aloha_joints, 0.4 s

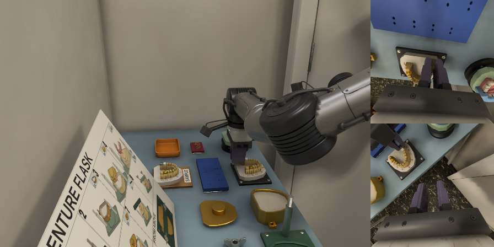R joints -1 8 -44 126 -19 -94 40, 362 -46 113, 57 0 -82, 0 -100 0, 22. L joints 54 17 -80 79 56 -82 91, 515 44 47, 0 0 -100, 49 -87 0, 9. Torso joints 387. Base. Camera 292 839 501, 41 -82 -39, -90 -44 -1
[0.934, 0.291, -1.393, 1.380, 0.975, -1.439, 1.591, 0.10, -0.012, 0.135, -0.771, 2.193, -0.337, -1.638, 0.694, 0.23, 0.387, 0.000, 0.000, 0.000]

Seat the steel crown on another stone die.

[0.933, 0.294, -1.394, 1.386, 0.966, -1.435, 1.596, 0.26, -0.012, 0.135, -0.771, 2.193, -0.338, -1.638, 0.694, 0.23, 0.387, 0.000, 0.000, 0.000]
